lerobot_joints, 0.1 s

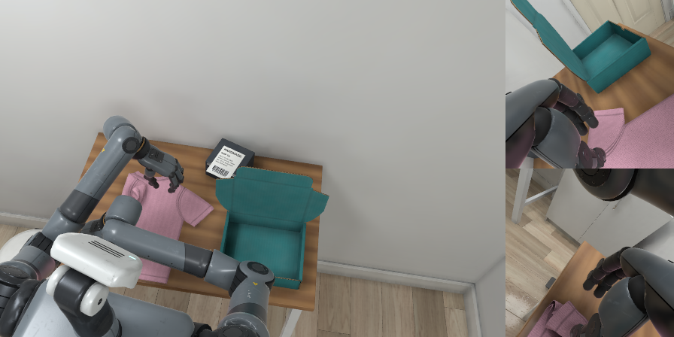R joints 50 10 -70 101 54 -68 -7, 362 215 55, 1 -9 -100, -13 99 -9, 47, tips 17 15 123, 26 78 124, 6 79 124, -15 78 121. L joints 32 20 -12 98 61 -98 -44, 570 105 131, -1 0 -100, -13 99 0, 26, tips 17 -25 123, 25 -68 124, 6 -68 124, -15 -68 121. Torso joints 638. Base. Camera -161 -246 1323, 59 8 -81, 24 -97 8
{"right_j1.pos": 50.5, "right_j2.pos": 10.1, "right_j3.pos": -70.2, "right_j4.pos": 100.7, "right_j5.pos": 54.3, "right_j6.pos": -67.6, "right_j7.pos": -6.6, "right_grip.pos": 49, "right_thumb_x.pos": 17.1, "right_thumb_y.pos": 14.8, "right_thumb_z.pos": 123.4, "right_index_x.pos": 26.4, "right_index_y.pos": 77.8, "right_index_z.pos": 124.3, "right_middle_x.pos": 5.6, "right_middle_y.pos": 78.9, "right_middle_z.pos": 124.4, "right_ring_x.pos": -15.4, "right_ring_y.pos": 78.3, "right_ring_z.pos": 120.8, "left_j1.pos": 32.4, "left_j2.pos": 19.7, "left_j3.pos": -11.7, "left_j4.pos": 98.2, "left_j5.pos": 61.0, "left_j6.pos": -98.5, "left_j7.pos": -43.9, "left_grip.pos": 27, "left_thumb_x.pos": 16.7, "left_thumb_y.pos": -25.2, "left_thumb_z.pos": 123.3, "left_index_x.pos": 25.4, "left_index_y.pos": -67.7, "left_index_z.pos": 124.3, "left_middle_x.pos": 5.6, "left_middle_y.pos": -68.2, "left_middle_z.pos": 124.5, "left_ring_x.pos": -14.5, "left_ring_y.pos": -68.5, "left_ring_z.pos": 121.0, "t1.pos": 637.9, "forward.pos": 0.0, "left.pos": 0.0, "turn_left.pos": 0.0}

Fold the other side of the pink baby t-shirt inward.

{"right_j1.pos": 51.0, "right_j2.pos": 9.4, "right_j3.pos": -70.9, "right_j4.pos": 99.7, "right_j5.pos": 54.1, "right_j6.pos": -68.4, "right_j7.pos": -6.2, "right_grip.pos": 49, "right_thumb_x.pos": 17.2, "right_thumb_y.pos": 14.7, "right_thumb_z.pos": 123.4, "right_index_x.pos": 26.3, "right_index_y.pos": 77.9, "right_index_z.pos": 124.3, "right_middle_x.pos": 5.6, "right_middle_y.pos": 79.0, "right_middle_z.pos": 124.4, "right_ring_x.pos": -15.4, "right_ring_y.pos": 78.4, "right_ring_z.pos": 120.7, "left_j1.pos": 32.4, "left_j2.pos": 19.7, "left_j3.pos": -11.7, "left_j4.pos": 98.1, "left_j5.pos": 61.0, "left_j6.pos": -98.5, "left_j7.pos": -43.9, "left_grip.pos": 27, "left_thumb_x.pos": 16.8, "left_thumb_y.pos": -25.1, "left_thumb_z.pos": 123.3, "left_index_x.pos": 25.4, "left_index_y.pos": -68.2, "left_index_z.pos": 124.4, "left_middle_x.pos": 5.6, "left_middle_y.pos": -68.1, "left_middle_z.pos": 124.4, "left_ring_x.pos": -14.8, "left_ring_y.pos": -68.8, "left_ring_z.pos": 120.7, "t1.pos": 637.9, "forward.pos": 0.0, "left.pos": 0.0, "turn_left.pos": 0.0}
